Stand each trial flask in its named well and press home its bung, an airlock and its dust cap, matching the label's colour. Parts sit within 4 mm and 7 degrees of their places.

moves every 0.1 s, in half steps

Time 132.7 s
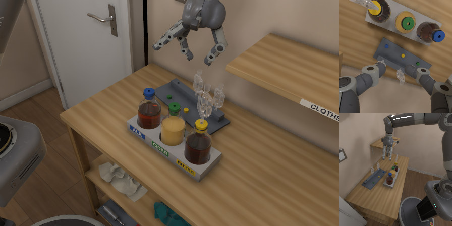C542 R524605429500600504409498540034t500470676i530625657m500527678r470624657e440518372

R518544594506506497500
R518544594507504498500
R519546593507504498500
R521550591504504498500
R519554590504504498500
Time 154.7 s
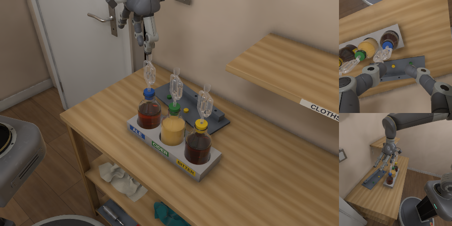C542 R482601438501600500456501590032t500472675i530625657m500527678r470625657e414507371

R500532500
R500534500t500497502
Rt500494503
R500522500t500491505
R501506501t500489505
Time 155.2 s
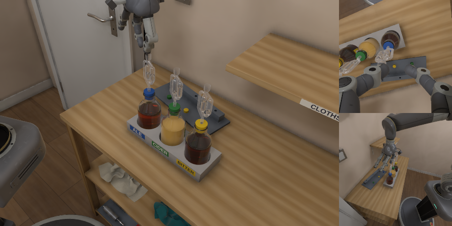C542 R482602438501600498456502590028t500476673i530625657m500527678r470625657e414507371

R500486500t500488506
R501462499t500489504
R500448497t500497501
R499456499t500502499
R500476500t500504498
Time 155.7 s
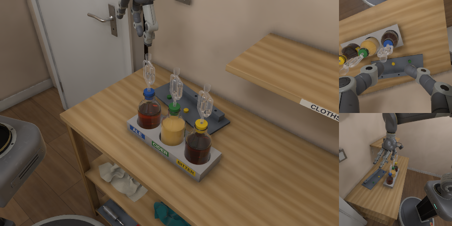C542 R481593438500600500456500590037t500466678i530625657m500527678r470625657e412506370

R503492500
Rt500503499
R500500500
hold
Rt500497501m500503501
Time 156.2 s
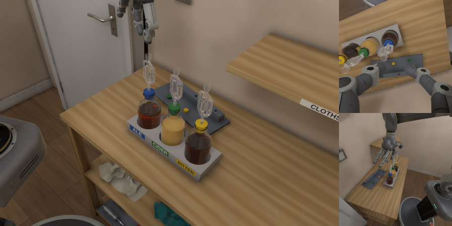C542 R482592438500600500456500590034t500470676i530625657m500527678r470625657e412506370

Rt500482505m500518504
Rt500459506m500541505
Rt500445500m500554500
Rm500546496
Rm500527494
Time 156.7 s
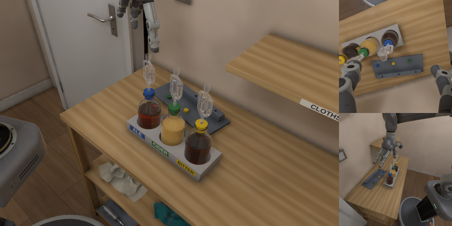C542 R482592438500600500456500590143t500418680i530625657m500584680r470625657e412506370

Rt500484495
Rt500491497
Rt500495498
R504508507t500506499m500492500
R510522518500498500500t500511499m500488500
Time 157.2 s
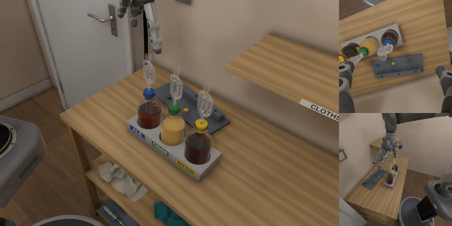C542 R482593439500600500455500590150t500412677i530625657m500585678r470625657e413506370

R519542532499494501500t500510499m500488500
R528562543500492500500t500509499m500489499e555522530
R532574550500492500500t500508500m500489500
R531580549501492499500t500507500m500489500
R528582549501492499500t500507500m500488500
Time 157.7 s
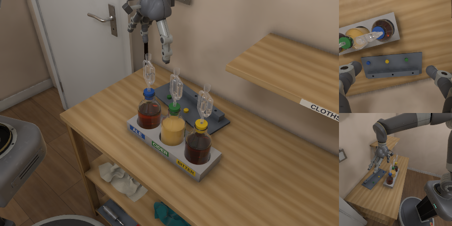C542 R490612451500600499449501586119t500425676i530625657m500567678r470625657e426513379

R527584547501492499500t500507500m500488500
R528586546501492499500t500507500m500488500
R528588543501492499500t500508499m500488500
R525588543503494500500t500509499m500488499
R522588540503494500500t500509499m500488494
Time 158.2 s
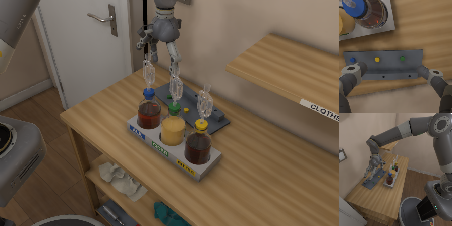C542 R497636463499600499444500583090t500436676i530625657m500549677r470625657e441525392

R521590539503494497500t500509500m500488489
R521592539503494497500t500510500m500487483
R518592536501494499500t500510500m500489487
R517594535501494499500t500510499m500489493
R515592531501494499500t500512492m500497498
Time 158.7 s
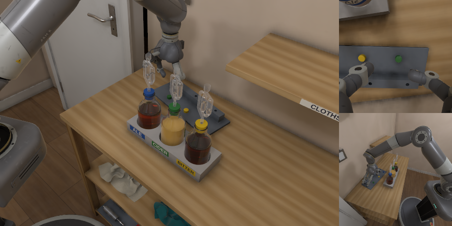C542 R502661473499600499439500579058t500449675i530625657m500530660r470625657e451541404

R512588528t500512488m500495500
R509576520501496499500t500513484
R506558511t500512488
R502534504t500509493m500498500
Rt500507498
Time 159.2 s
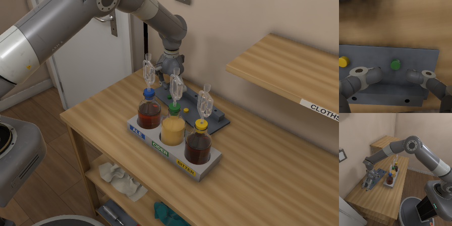C542 R503677477500600499437500578035t500468657i530625657m500526660r470625657e456553410

R500500500t500500503
Rt500497503i500497502m500492497r500497503
Rt500502500i500500499m500499500r500500501
R500506500i500501499m500501500
R500520500t500504498r500501499
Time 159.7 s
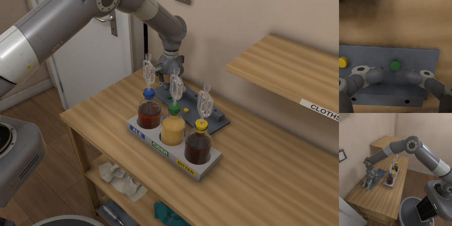C542 R503678477500600500437500578031t500470658i530624657m500524659r470624658e456554410

R501528501
R500526500
R499524499r500502498
R500522500
R500518500
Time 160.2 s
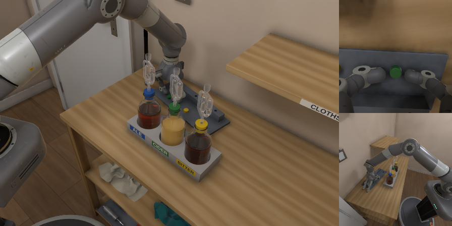C542 R504685477500600500437500578031t500471658i530625656m500526660r470623659e458558412

hold
hold
hold
Rt500504501m500497501r500502498
Rt500505501m500496501
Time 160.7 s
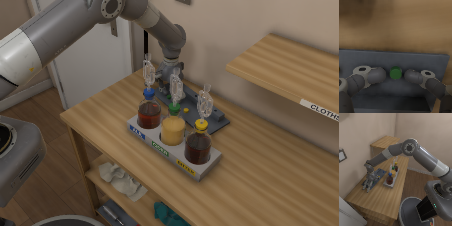C542 R504685477500600500437500578028t500473658i530625656m500525660r470623659e458558412

Rt500505500
Rt500504500m500495500
Rt500503500m500495500
Rt500503500m500495500
Rt500503500m500495500
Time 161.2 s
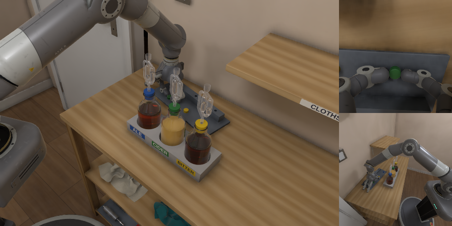C542 R504685477500600500437500578019t500477658i530625656m500519660r470622659e458558412

R499502501t500500499i500499501m500498499r500502498
Rt500501498i500494506m500496497r500498501
Ri500493506r500494505
R500498500t500504499i500493506m500495498r500493506
R500480500i500492506r500495504
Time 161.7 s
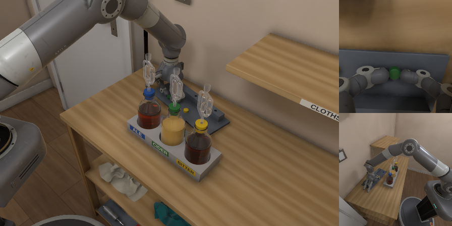C542 R503685477500600499437500578017t500477657i530618663m500518659r470614666e458558412

R500460497501502499500i500492506r500496503
R500434489501506499500t500503499i500492506r500496502
R501416479501510499500i500492505r500497502
R502408472501512499500i500492505
R502406466500512500500r500495503
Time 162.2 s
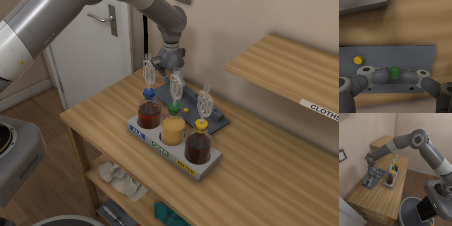C542 R504667473502600501443500582017t500478658i530607670m500518660r470610669e453545406

R500404465500512500500i500494503r500496502
R500404462500512500500
R500406459499512499500i500496502r500496502
R500408456499512499500i500496502r500495503
R502408455500512500500
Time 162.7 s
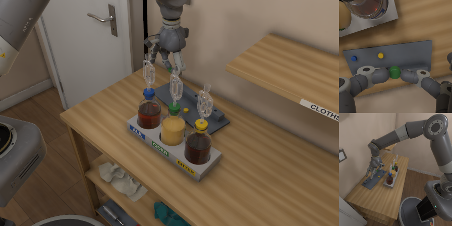C542 R504639461503600502453500588017t500478658i530599674m500518660r470602673e444528394

R503410450500512500500
R503412448499510499500
R501414446499510499500
R503416442500510500500
R504418438500510500500
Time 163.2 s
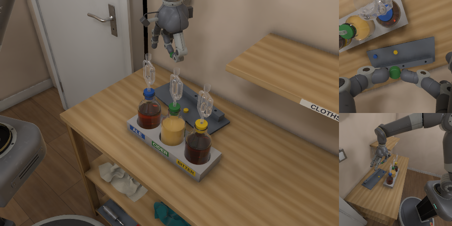C542 R505615446505600502462500593017t500478658i530598675m500518660r470601674e433516382

R504422432500510500500
R502430428499508501500
R502442419497508500500
R505456414499508499500
R505482411500508500500
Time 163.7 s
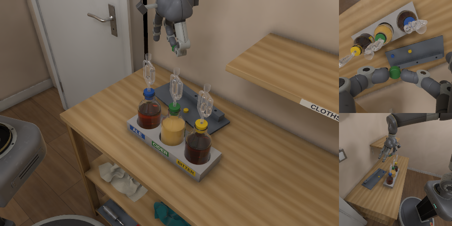C542 R505599425507600502470500595017t500478658i530598675m500518660r470601674e422509371

R506508415
R505526439499504501500
R502530469
R501520487499502499500
R500508497
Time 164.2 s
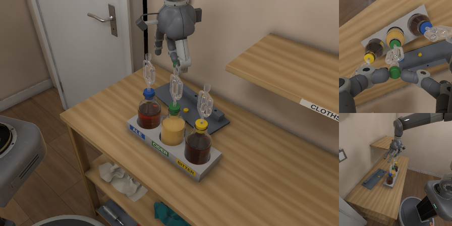C542 R506604413506600502473500596017t500478658i530598675m500518660r470601674e419507366

hold
hold
R500506500
R500512500
R500514500
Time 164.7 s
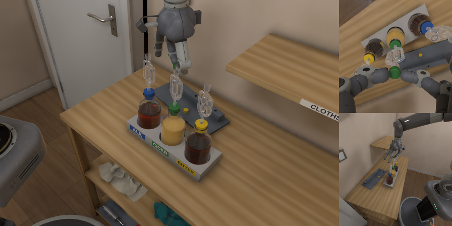C542 R506606413506600502473500596017t500478658i530598675m500518660r470601674e419507367

R500510500
R500506500
hold
hold
hold
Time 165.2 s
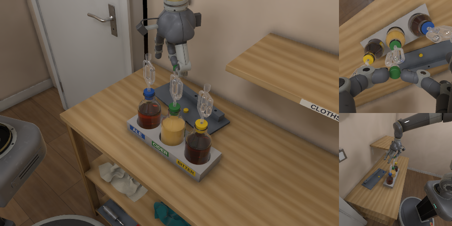C542 R506607413506600502473500596017t500478658i530598675m500518660r470601674e419508367

R500504500
R500508500
R500512500
R500510500
R500506500
